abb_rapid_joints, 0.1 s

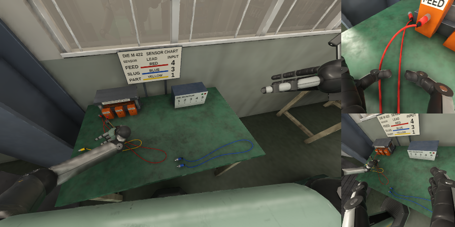R joints 58 129 -41 132 -30 46 -153, 389 -358 496, 54 58 -62, 52 -80 -30, 126, tips 0 -75 145, 23 74 147, 0 74 147, -23 74 147. L joints 31 40 -72 90 45 -87 153, 574 363 13, 44 62 -65, 74 -66 -12, 23, tips 0 21 129, 23 -103 129, 0 -20 130, -23 -98 133. Torso joints 767. Base. Camera 129 -8 719, 63 -6 -77, -9 -100 0
T_ROB_R: MoveAbsJ [58.4,128.8,-41.3,131.5,-29.5,45.7,-152.7], vmax, fine, tool0;
T_ROB_R: g_MoveTo 126.1;
T_ROB_R: Set_thumb [0.0,-75.3,145.1];
T_ROB_R: Set_index [23.0,73.6,146.7];
T_ROB_R: Set_middle [0.0,73.6,146.7];
T_ROB_R: Set_ring [-23.0,73.6,146.7];
T_ROB_L: MoveAbsJ [30.8,39.8,-72.3,90.5,44.8,-87.0,152.8], vmax, fine, tool0;
T_ROB_L: g_MoveTo 23.4;
T_ROB_L: Set_thumb [0.0,21.3,128.8];
T_ROB_L: Set_index [23.0,-102.8,129.0];
T_ROB_L: Set_middle [0.0,-19.7,130.3];
T_ROB_L: Set_ring [-23.0,-98.0,133.3];
Set_torso [767.2];
Set_base [0.0,0.0,0.0];

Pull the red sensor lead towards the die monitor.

T_ROB_L: MoveAbsJ [30.3,39.3,-72.0,89.5,44.8,-86.2,152.9], vmax, fine, tool0;
T_ROB_L: g_MoveTo 23.8;
T_ROB_L: Set_thumb [0.0,21.4,128.6];
T_ROB_L: Set_index [23.0,-102.8,129.3];
T_ROB_L: Set_middle [0.0,-20.0,130.4];
T_ROB_L: Set_ring [-23.0,-102.0,129.3];
